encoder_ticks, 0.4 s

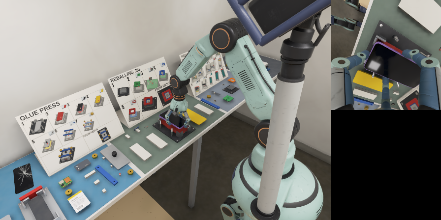R joints 7 28 111 2 35 -2, 443 -54 71, -1 1 -100, 99 -12 -1, 82, tips 0 -49 147, 44 24 146, -42 23 147. Torso joints 280. Base. Camera -95 710 839, 51 -62 -59, -78 -63 -1
2127,2363,3307,2076,2441,2025,82,0,-49,147,44,24,146,-42,23,147,280,0,0,2048

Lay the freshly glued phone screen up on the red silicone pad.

2132,2393,3303,2104,2427,1996,67,0,-39,146,30,17,144,-27,16,144,280,0,0,2048
